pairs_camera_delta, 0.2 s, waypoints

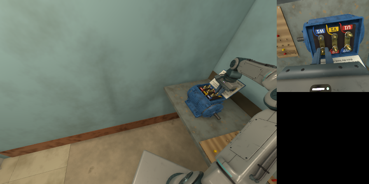R 546 6 738, 0 68 73, -20 -72 67, 12. Base. Camera 749, 0 -69 -73

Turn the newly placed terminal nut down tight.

position x=+0 y=+1 z=+0 rotation rx=+0.0 ry=+22.0 rz=+23.2 grip=-12 | base forward=+0 left=+0 turn_left=+0.0
